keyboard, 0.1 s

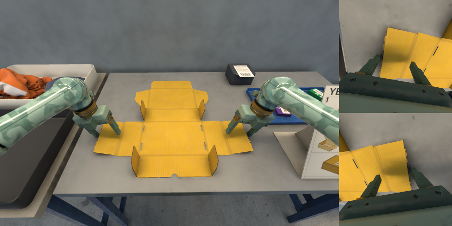R 273 485 367, -22 98 0, 98 22 2, 82. L -243 485 362, 22 98 -1, 98 -21 1, 82. Base. Head 0 46. Camera 517, 0 72 70, 100 0 0

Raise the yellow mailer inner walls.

R> a8 r4 L> d8 r3
